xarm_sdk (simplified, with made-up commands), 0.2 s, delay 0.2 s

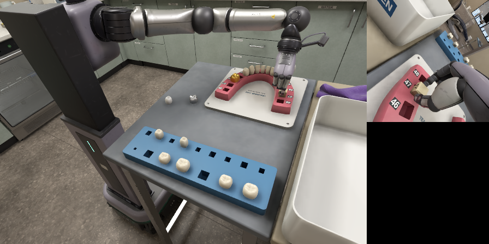R 184 -671 61, 3 1 -100, -100 -6 -3, 9, tips 13 23 104, 13 52 105, 6 38 53, -8 36 47. Base. Camera -428 -746 477, 58 46 -67, 52 -84 -13
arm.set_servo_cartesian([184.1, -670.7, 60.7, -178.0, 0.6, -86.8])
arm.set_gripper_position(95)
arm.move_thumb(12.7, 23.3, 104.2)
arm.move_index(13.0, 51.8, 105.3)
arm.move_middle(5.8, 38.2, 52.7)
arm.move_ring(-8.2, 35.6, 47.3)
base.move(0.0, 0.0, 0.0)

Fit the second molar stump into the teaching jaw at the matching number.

arm.set_servo_cartesian([183.5, -670.8, 50.7, -178.0, 0.5, -86.8])
arm.set_gripper_position(0)
arm.move_thumb(13.5, 34.6, 100.8)
arm.move_index(14.8, 40.7, 101.5)
arm.move_middle(5.8, 38.2, 52.6)
arm.move_ring(-8.2, 35.7, 47.4)
base.move(0.1, 0.0, 0.0)
